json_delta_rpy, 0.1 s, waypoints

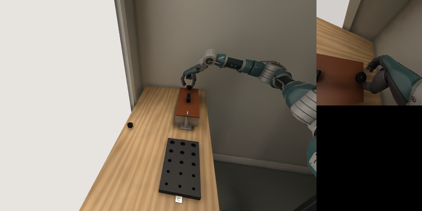R 411 -633 971, -1 0 -100, 84 -55 -1, 37, tips 16 21 124, 23 74 126, 7 73 126, -10 40 66, -21 39 59. Base. Camera 545 248 1439, 6 -81 -59, -100 -6 -1

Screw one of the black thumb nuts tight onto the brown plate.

{"arm": {"position": {"x": 4.9, "y": 10.1, "z": -0.6}, "rotation": {"roll": 0.0, "pitch": 0.1, "yaw": 0.2}, "thumb": {"thumb_x": -0.8, "thumb_y": -0.6, "thumb_z": 0.0}, "middle": {"middle_x": 0.1, "middle_y": 0.5, "middle_z": 0.0}, "ring": {"ring_x": -0.1, "ring_y": 0.1, "ring_z": -1.0}, "little": {"little_x": 0.3, "little_y": 0.0, "little_z": 0.0}}, "base": {"forward": 0.2, "left": 0.1, "turn_left": 0.0}}
